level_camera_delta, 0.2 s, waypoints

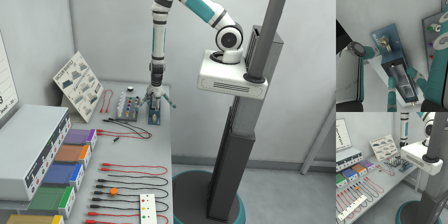R -8 752 1242, 1 100 9, -26 -8 96, 68, tips 0 -42 147, 113 -37 129, 24 34 147, -24 34 147, -109 -35 132. Base. Camera 843, 5 53 84, 100 -9 0

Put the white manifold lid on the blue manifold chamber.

R500501500499500500521t500489500i499500500m507510500r493510500l496499496 B500500500
